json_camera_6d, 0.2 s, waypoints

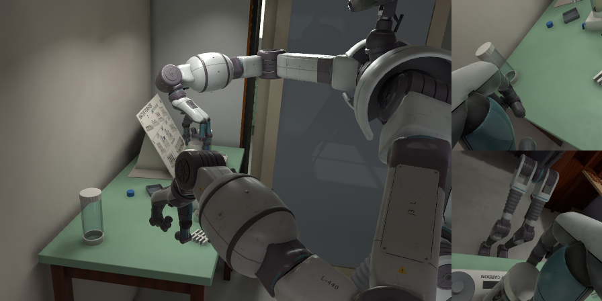R -108 -27 1391, -5 93 36, 82 24 -52, 34, tips 20 21 153, 22 96 155, 9 54 93. L -136 211 939, -6 94 35, 74 27 -62, 18, tips 24 -31 133, 25 -86 136, 9 -54 93. Base. Camera 663, 6 -94 -34
{"right": {"position": [-0.108, -0.027, 1.391], "rotation": [0.567, -0.273, 0.777, 0.822, 0.240, -0.516], "gripper": 0.034, "thumb": [0.020, 0.021, 0.153], "index": [0.022, 0.096, 0.155], "middle": [0.009, 0.054, 0.093]}, "left": {"position": [-0.136, 0.211, 0.939], "rotation": [0.671, -0.220, 0.708, 0.739, 0.272, -0.616], "gripper": 0.018, "thumb": [0.024, -0.031, 0.133], "index": [0.025, -0.086, 0.136], "middle": [0.009, -0.054, 0.093]}, "base": [0.000, 0.000, 0.000]}

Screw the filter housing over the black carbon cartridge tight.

{"right": {"position": [-0.108, -0.028, 1.392], "rotation": [0.861, -0.140, 0.488, 0.506, 0.325, -0.799], "gripper": 0.017, "thumb": [0.024, 0.050, 0.147], "index": [0.026, 0.066, 0.149], "middle": [0.009, 0.053, 0.089]}, "left": {"position": [-0.136, 0.211, 0.939], "rotation": [0.671, -0.220, 0.708, 0.739, 0.272, -0.616], "gripper": 0.018, "thumb": [0.024, -0.031, 0.133], "index": [0.025, -0.085, 0.135], "middle": [0.009, -0.054, 0.093]}, "base": [0.000, 0.000, 0.000]}
